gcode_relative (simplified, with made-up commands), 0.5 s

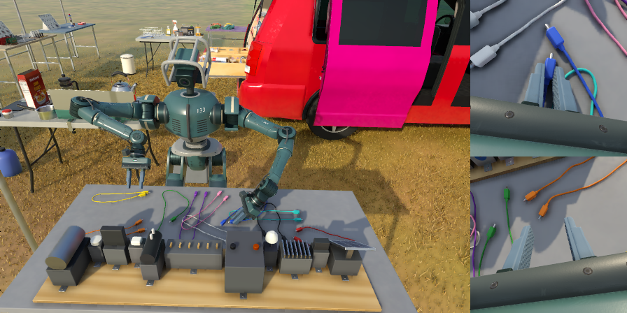R 460 -196 144, 64 -1 -77, -2 -100 0, 42. L 523 239 16, 10 -63 -77, -99 -17 1, 12. Base. Camera 1431 217 894, -85 1 -52, 0 100 2

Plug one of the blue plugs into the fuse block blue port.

T2 G91 G1 X0.0 Y0.6 Z29.7 A-7.9 B-1.6 C0.6 S0.0
